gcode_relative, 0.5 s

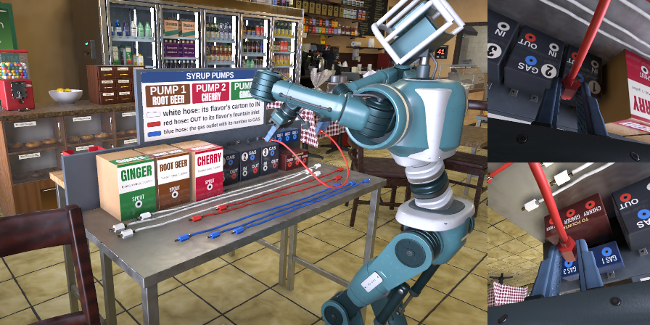R 510 -168 1015, 56 -14 -82, 25 97 0, 18. L 527 129 1016, 55 12 -82, -23 97 -1, 18. Base. Camera -480 1197 1326, 71 -65 -27, -68 -74 2

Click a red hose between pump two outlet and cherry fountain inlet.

T1 G91 G1 X50.4 Y17.5 Z-94.5 A-0.3 B0.1 C10.6 S0.2
T2 G91 G1 X51.2 Y-57.0 Z-91.6 A-0.1 B-0.4 C-10.1 S0.2
